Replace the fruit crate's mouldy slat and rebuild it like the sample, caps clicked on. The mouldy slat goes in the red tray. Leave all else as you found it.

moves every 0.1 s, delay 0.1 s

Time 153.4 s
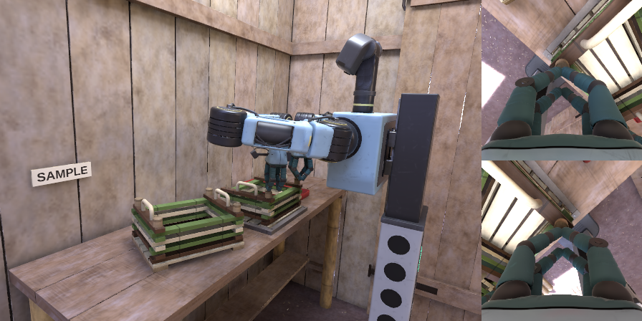C511 R562568547499600503598501518000t519494631i519507631m481507631r481495631e603519610 L531568503497600501482499598000t519505631i519494631m481494631r481506631e491513439

hold
R499494501i500489496 L499494500r500492496
R499487501t500501499i500494497m500495498r500504497 L499487500t500498498i500506497m500504497r500496497
R500487500t500495500i500502499m500502499r500496499 L500487500t500505500i500498499m500497499r500504499
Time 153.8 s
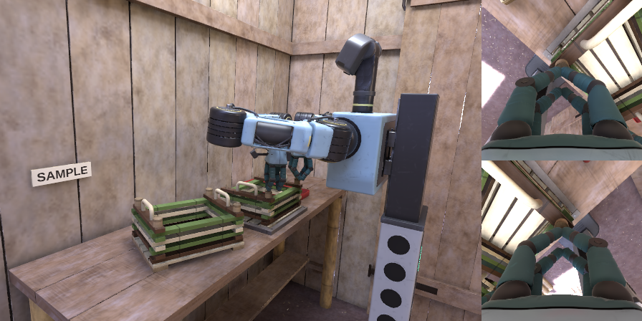C511 R562568548499600503598501518000t519494631i519506632m481507631r481495631e603519610 L531568504498600501482499598000t519505631i519494632m481494631r481506631e491513439

Rt500492500i500508500m500507500r500490500 L502491499t500509500i500492500m500492500r500508500
R502496498t500492500i500509500m500507500r500491500 Li500491500m500492501r500508501
Rt500495500 Lt500505500
Li500497500m500497500
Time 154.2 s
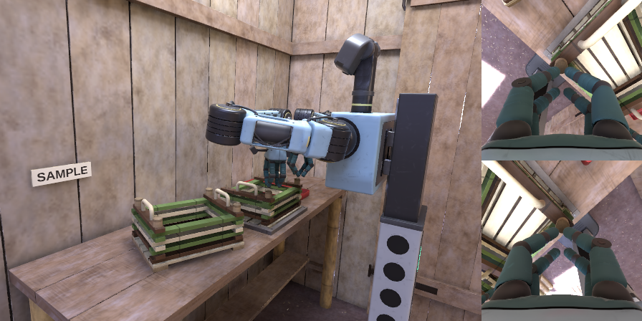C511 R562565548499600502598501518008t519487631i519512631m481512631r481488631e603518610 L531565504498600501482499598008t519513631i519488631m481488631r481512631e491511439

hold
Rm500501500 Lr500501500
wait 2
L501501500
hold
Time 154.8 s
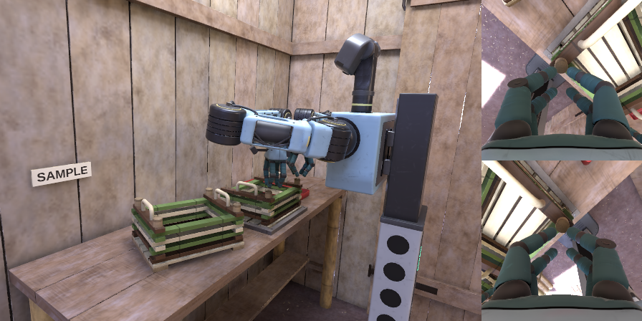C511 R561565548499600502598501518014t519485631i519515631m481515631r481485631e603518610 L531565504498600501482499598013t519515631i519485631m481485631r481515631e491511439

hold
hold
R502494509500498500500t500497500i500503500m500503500r500497500 L496490501500503500500t500503500i500497500m500497500r500503500
R503489520500495500500 L489481503500505500500
R505487538500491500500 L474475509500509500500m500497500
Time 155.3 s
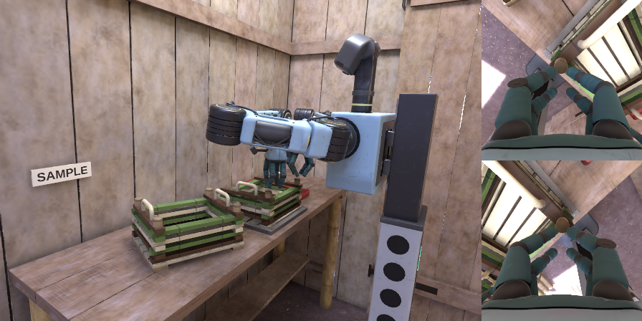C511 R562564548499600502598501518015t519484631i519516631m481516631r481485631e604518610 L530565504498600501483499598014t519516631i519485631m481485631r481516631e491511439

R506490554500488500500 L460476514500512500500
R508496565499486499500 L447482519500514499500
R508501570500485499500 L440487520500515500500e500501500
R508506572500484499500 L436492521500516500500e499501504
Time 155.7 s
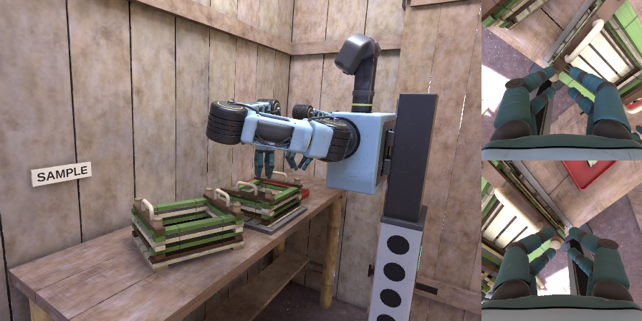C511 R563561563499600501595501530020t519482631i519518631m481518631r481482631e619518613 L519557508499600501494499600019t519518631i519482631m481482631r481518631e492510437

R508510572501484500500 L434495521500516501500e499499511
R508515571501484500500 L433499521500516501500
R509519570501484500500 L433503521500516501500
R508523569501484500500 L435511521500516501500
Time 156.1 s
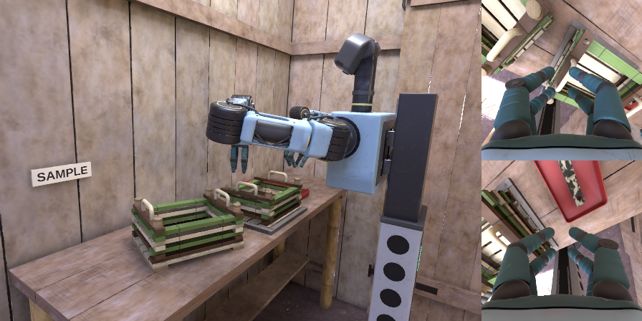C511 R565564586499600500589501546020t519482631i519518631m481518631r481482631e636520613 L498555515500600501512499599019t519518631i519482631m481482631r481518631e491511439

R508525569501485500500 L437518521500516501500
R508526568501485500500 L441528519500515501500
R508526568501485500500 L446535517500515501500
R508526568501484500500 L455544514501515501500
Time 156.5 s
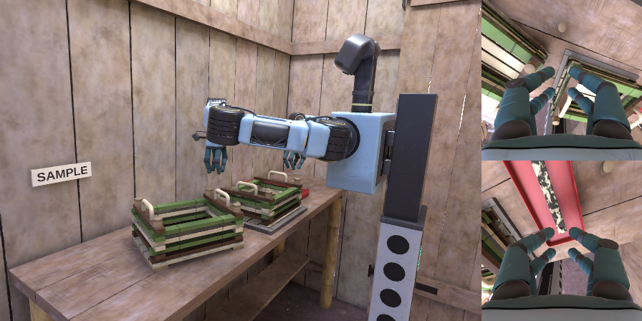C511 R567571609499600499579501561020t519482631i519518631m481518631r481482631e644522611 L477559522501600500529500596019t519518631i519482631m481482631r481518631e491513447

R507527567501484500500 L464551511501515501500
R507531564501484500500e489504503 L474558507501515502500
R506534558501485500500 L483561504500515502500
R505535544501487500500 L491556502500513502500
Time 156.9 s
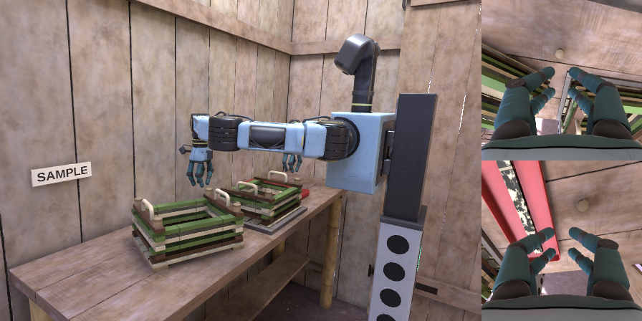C511 R569582634500600498566501575020t519482631i519518631m481518631r481482631e642524612 L463577526501600500547499588019t519518631i519482631m481482631r481518631e491521455

R504532528502490500500 L497545500500511501500
R502523514502494500500 L500529499
hold
R500504501
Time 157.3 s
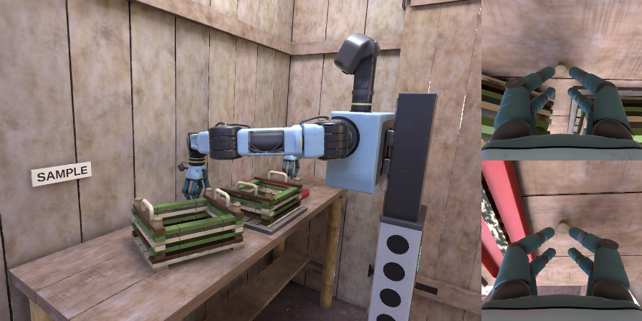C511 R570591643500600499558501582020t519482631i519518631m481518631r481482631e640525612 L462591527501600499556500583019t519518631i519482631m481482631r481518631e491526457

hold
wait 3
R500499498
R499498498 L500499498
hold
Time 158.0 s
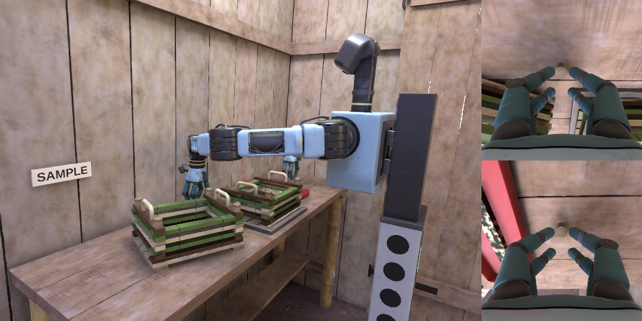C511 R570592644500600500557500582020t519482631i519518631m481518631r481482631e639526612 L462592527500600500557500582019t519518631i519482631m481482631r481518631e491526457

hold
hold
R500506499 L500506499
R499513500 L499513499
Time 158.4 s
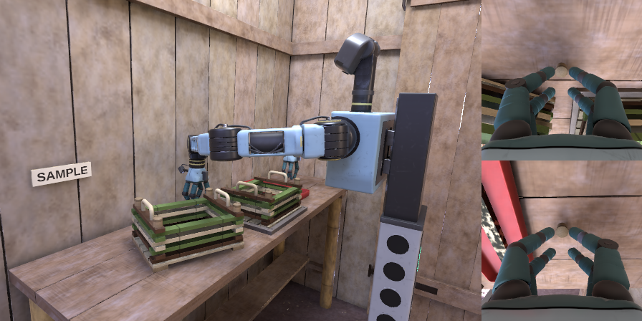C511 R570592644500600500557500582020t519482631i519518631m481518631r481482631e639526612 L462592527500600500557500582019t519518631i519482631m481482631r481518631e491526457

R499522500500499500500 L499522500501500500500
R499526500 L499527500
R500524500 L500526499
R500519499 L500520499
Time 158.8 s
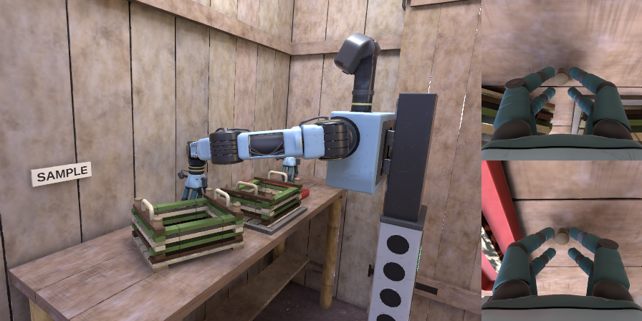C511 R569599644500600499557500582020t519482631i519518631m481518631r481482631e638527612 L461599527500600500557500582019t519518631i519482631m481482631r481518631e492529458

R501511499 L501512498
hold
hold
Rt500505500i500495500m500495500r500505500 Lt500495500i500505500m500505500r500494500
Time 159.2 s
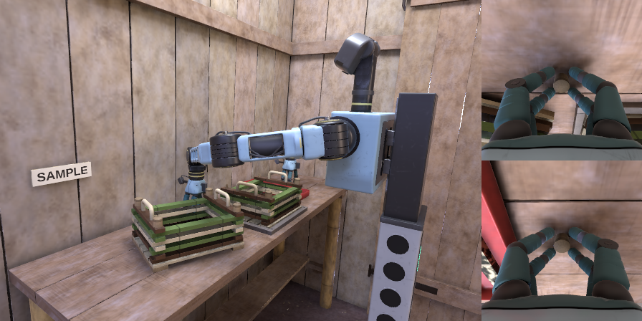C511 R569603644500600500557500582020t519482631i519518631m481518631r481482631e637529612 L461603527500600500557500582019t519518631i519482631m481482631r481518631e492531458

hold
Rt500505500i500495500m500495500r500505500 Li500505500m500505500r500494500
Rt500505500i500494500m500495500r500505500 Lt500495500i500505500m500505500r500494500
Rt500505500i500495500m500495500r500505500 Li500505500m500505500r500494500
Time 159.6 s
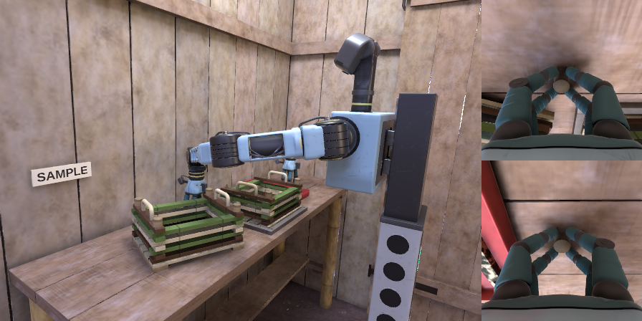C511 R569603644500600500557500582009t519487631i519513631m481513631r481487631e637529612 L461603527500600500557500582009t519513631i519487631m481487631r481512631e492531458

Rt500505500i500494500m500495500r500505500 Lt500495500i500505500m500505500r500494500
Rt500505500i500494500m500495500r500505500 Lt500495500i500505500m500505500r500495500
Rt500505500i500495500m500495500r500505500 Lt500495500i500505500m500505500
Rt500503499i500495498m500496499r500504499 L500499499t500498499i500504498m500504498r500495498
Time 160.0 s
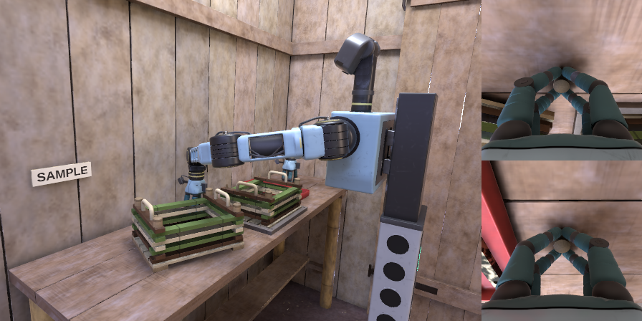C511 R569603644500600500557500582000t519493631i519507632m481508631r481493631e637529612 L461603527500600500557500582000t519507631i519493631m481492631r481506632e492531458

R500495499t500504498i500493497m500494498r500506498 L500496499t500491496i500515493m500515493r500484492
R499490498t500505498r500506497 L500491499t500496498i500507497m500507497r500492497
R496478492t500511495i500483492m500484492r500517492 L501482499m500506498r500494498
R490468484t500518490i500472483m500474484r500526484 L501474499t500490495i500516492m500516492r500484491
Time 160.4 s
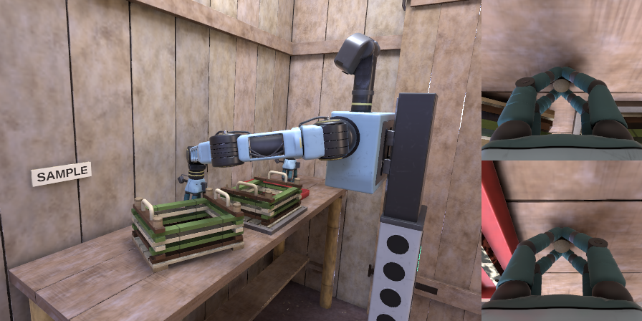C511 R569601644500600500556500583000t519494631i519506632m481506631r481494631e637528612 L461602527500600500557500582000t519506631i519494631m481493631r481505631e492531458

R482462472t500521488i500468479m500470480r500530480 L502465498t500483491i500527484m500527484r500473483
R473462460i500469479r500529480 L504461498t500480488i500530479m500531479r500469478
R467466451t500520488 L506459499m500530480
R464470446e475494504 L510460499r500470479
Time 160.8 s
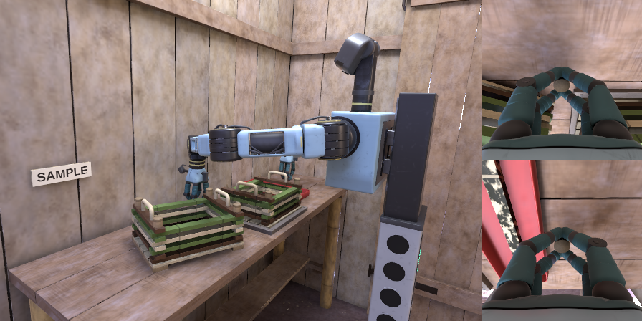C511 R563590635500600500557500582000t519496631i519505631m481505631r481495631e637526613 L462591527500600501557500582000t519505630i519495631m481494631r481504631e491527456

R463473445 L515462499t500481489
R463474445 L520464499
R463474445 L525467500
R463475444 L529470500
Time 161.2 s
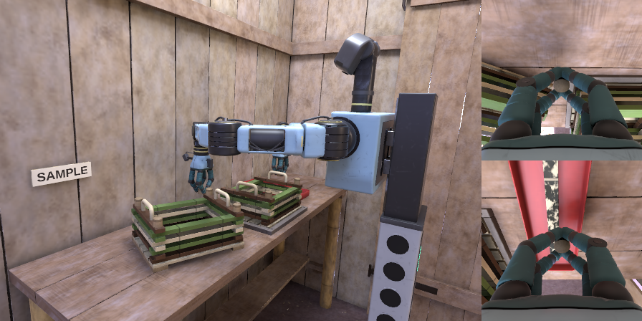C511 R551581617500600500557500582000t519496630i519505631m481505631r481495631e629525614 L467578527500600501557499582000t519505630i519495631m481494631r481504631e491522454

R463475444 L533474500e500486496
R463475444 L537477500
R463475444 L538480501
R463476444 L537484501
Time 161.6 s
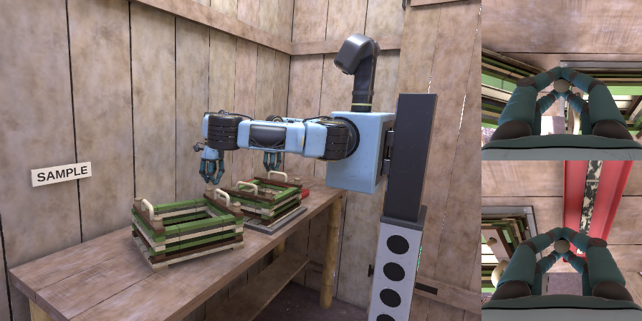C511 R539573599500600500557500582000t519496630i519505631m481505631r481495631e616524613 L477570528500600501557500582000t519505630i519495631m481494631r481504631e490517452

R465479447 L531489501
R468485452 L525495500
R476494463 L518501500
R483502474 L513505500
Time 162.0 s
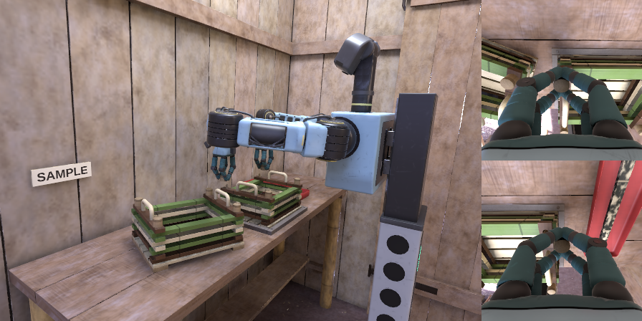C511 R527567582501600500557500582000t519496630i519505631m481505631r481495631e600522609 L487567528500600500557500582000t519505630i519495631m481494631r481504631e491516451

R492505485 L508505500
R497504493e493497497
Re498497499
hold
